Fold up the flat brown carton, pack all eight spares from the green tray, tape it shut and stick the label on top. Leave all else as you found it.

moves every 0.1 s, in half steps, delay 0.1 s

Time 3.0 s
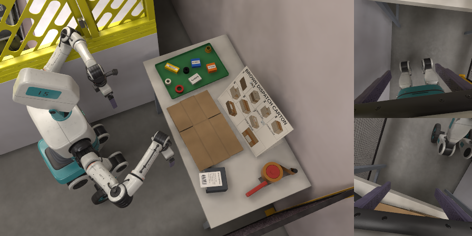C567 R472887359500600500442500581128e430818296 L395866434500600500559500419128e353811495

hold
R500496500 L500496500
R500488500e500488500 L500488500e500488500
R500476500e500476500 L500476500e500476500
R500466500e500466500 L500466500e500466500
R500458500e500460500 L500458500e500460500
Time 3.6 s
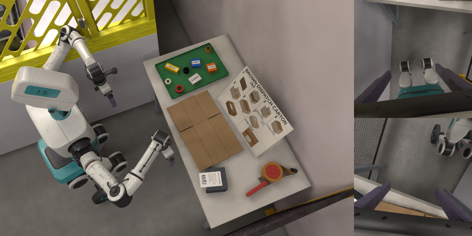C567 R472882359500600500442500581128e430813296 L395861434500600500559500419128e353807495

R500448500e499454501 L500448500e500454497
R500454500e499456501 L500454500e500456497
R500460500e500460500 L500460500e500460500
R500462500e500462500 L500462500e500462500
R500464500e500462500 L500464500e500462500
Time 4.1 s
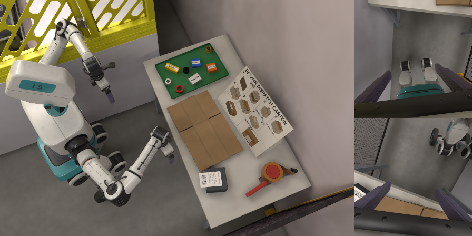C567 R472869359500600500442500581128e430801296 L395848434500600500559500419128e353795495

R500462500e500462500 L500462500e500462500
R500462500e500462500 L500462500e500462500
R500462500e500462500 L500462500e500462500
R500460500e500462500 L500462500e500462500
R500462500e500462500 L500464500e500462500
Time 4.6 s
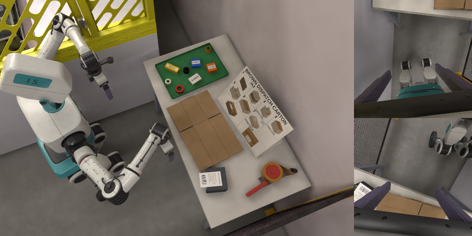C567 R472858359500600500442500581128e430791296 L395837434500600500559500419128e353784495

R500464500e500462500 L500464500e500462500
R500464500e500462500 L500464500e501462501
R500460500e500460500 L500460500e500460500
R500460500e500460500 L500458500e500460500
R500462500e500462500 L500460500e500462500
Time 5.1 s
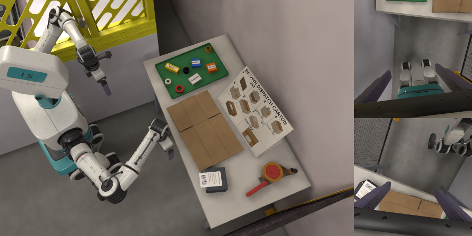C567 R472847359500600500442500581128e430780296 L395826434500600500559500419128e353773495

R500466500e500464500 L500466500e501464501
R500474500e501466499 L500474500e500466503
R500484500e501478499 L500484500e500476503
hold
hold
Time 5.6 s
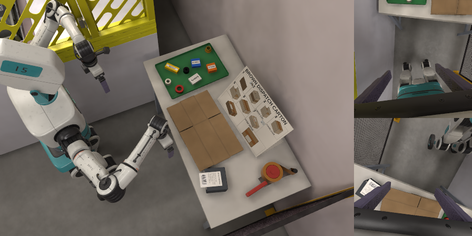C567 R472842359500600500442500581128e430773296 L395820434500600500559500419128e353766495

hold
L500498497
L497500492496498501500
L496504482489496503500
L494506472483496503500e497506509
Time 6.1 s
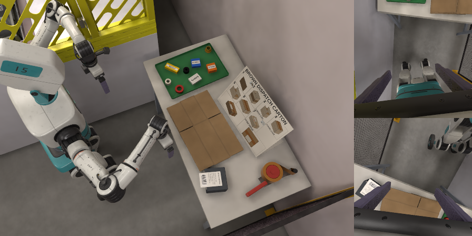C567 R472842359500600500442500581128e430773296 L394821432499600496560497420128e353767496

L491504463477494506500e494506509
L488502452472490509500e494512511
L487500442466486512500e496516513
L486494434461482515500e495518517
L488484427456478516500e493520518
